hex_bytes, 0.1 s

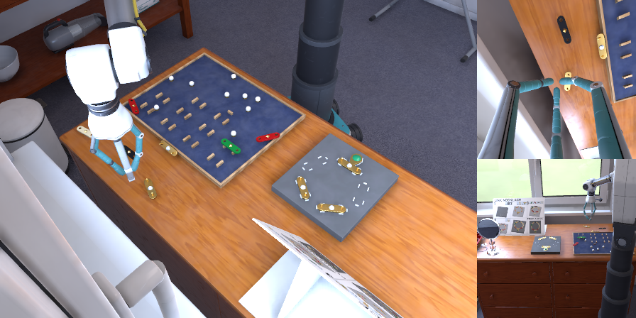R -270 768 593, 0 100 -1, 100 0 -9, 15, tips 0 -14 199, 12 7 199, -12 7 200. Base. Camera 837, -2 78 63, 100 3 0

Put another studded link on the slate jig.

7D288A85E804804808EA5800800800800800800800800800800800800
